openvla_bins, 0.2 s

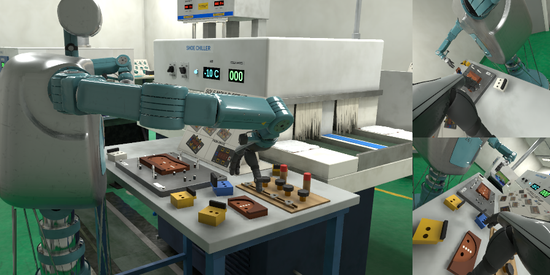R 106 116 1050, -1 97 23, -39 -21 90, 96, tips 15 -23 117, 21 117 118, 4 117 119. L -342 -106 1661, -1 98 22, -34 -21 92, 96, tips 15 22 117, 21 -115 119, 4 -115 120. Base. Camera 442, 1 -97 -23

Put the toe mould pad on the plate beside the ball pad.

131 139 140 129 114 125 255 128 128 128 128 128 128 128 128 128 115 130 148 127 119 125 255 128 128 128 128 128 128 128 128 128 128 128 128
